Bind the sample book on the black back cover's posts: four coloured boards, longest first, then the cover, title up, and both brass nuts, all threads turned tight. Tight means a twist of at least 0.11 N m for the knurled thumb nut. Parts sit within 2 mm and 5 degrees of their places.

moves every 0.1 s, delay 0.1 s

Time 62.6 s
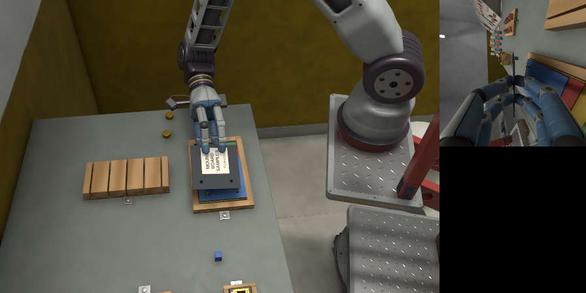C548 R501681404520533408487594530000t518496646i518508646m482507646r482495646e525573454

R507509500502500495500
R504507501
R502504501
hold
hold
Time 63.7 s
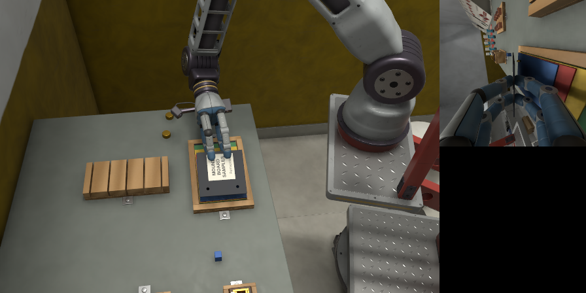C548 R504686404521535409494594534000t518496646i518508646m482507646r482495646e523575454

R500507500501500499500
R500506500
R500504500500500500500
hold
hold
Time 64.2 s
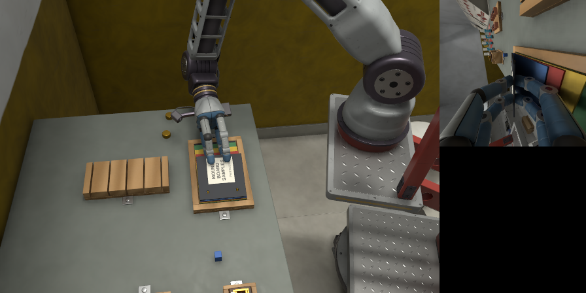C548 R504689404522535409495594535000t518496645i518508646m482507646r482495646e521578455

Rt500520488i500469480m500467478r500531479
Rt500507497i500488495m500487495r500512495
Rt500499500i500500501m500500501r500500501
Ri500501500m500501500r500500499
Rt500500499r500500499
Rt500500499i500500499m500500499r500500499
Rt500498499i500502499m500502499r500498499
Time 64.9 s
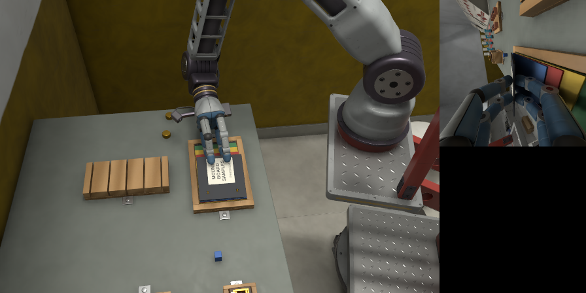C548 R504689404522535409494594535001t518493646i518510647m482510647r482493647e521578455

Rt500493500i500507499m500506499r500492499
Rt500492501i500508500m500507500r500491500
Rt500494501i500506501m500504500r500494501
Ri500506502
R500501500i500506502
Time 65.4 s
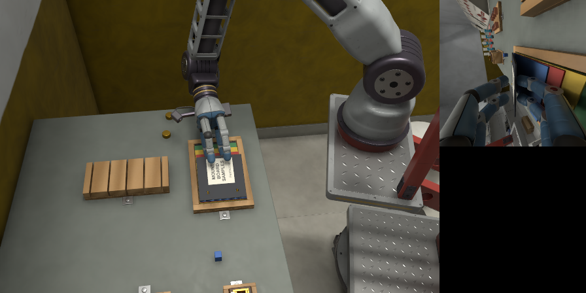C548 R504689404522535409494594535012t518486646i518514645m482515646r482485646e521578455

R500501500501500500500i500507501
R500502500504501501500i500507501
R501502499508502501500i500508501
R501502499512503502500i500508502
R501503498515504502500i500509502
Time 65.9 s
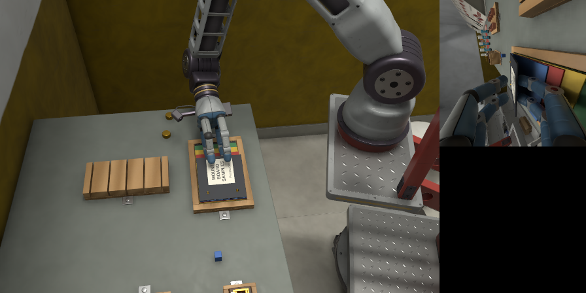C548 R504689404520541411493591540014t518485646i518514645m482515646r482485647e524575453

R501503498516505503500
R502503499515505503500i500510502
R501503502512503502500
R500502505509502501500i500510502
R500502508i500510502
